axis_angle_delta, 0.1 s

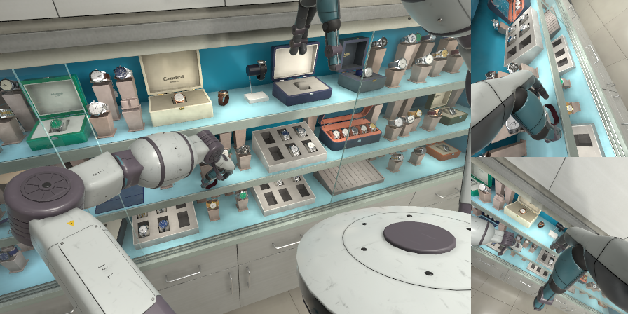R 498 -105 1637, 0 0 -100, 100 0 0, 119, tips 21 -14 152, 30 130 154, 6 130 155. L 791 86 1108, 31 37 -88, -41 88 22, 53, tips 22 -8 153, 21 -108 154, 8 -54 93. Camera 13 215 1768, 79 -23 -57, -30 -95 -4

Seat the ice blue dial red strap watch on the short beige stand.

right position: 0.0 0.0 0.0
left position: 0.4 0.1 -0.1; rotation: 0.58 -0.38 0.72 0.3; gripper: 5.3; thumb: 0.0 -0.1 0.0; middle: 0.0 0.1 -0.1
